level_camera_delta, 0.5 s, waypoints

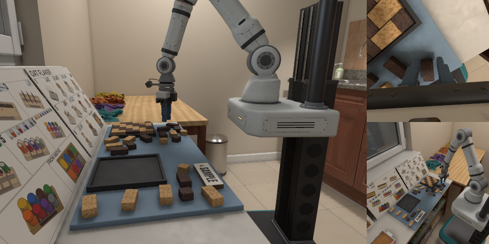R -72 226 1020, 0 100 0, 34 0 94, 32. Camera 278, 0 23 97, 100 -1 0

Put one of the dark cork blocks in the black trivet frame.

R526499488500499500500
